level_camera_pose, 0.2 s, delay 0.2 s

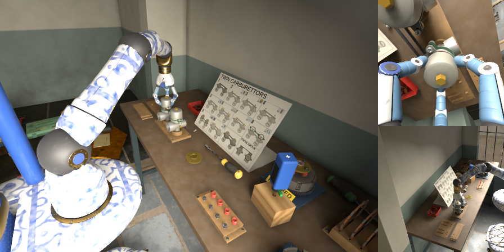R -108 434 949, 0 100 -1, -86 1 52, 50, tips 0 -33 145, 28 16 146, -29 17 146. Base. Camera 1410, 1 52 85, 100 -2 0
R473609487500600499414501552050t500500500i500500500m500500500 B500500500

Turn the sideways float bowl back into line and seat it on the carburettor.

R473609487500600499414501552035t500527489i466481481m533478481
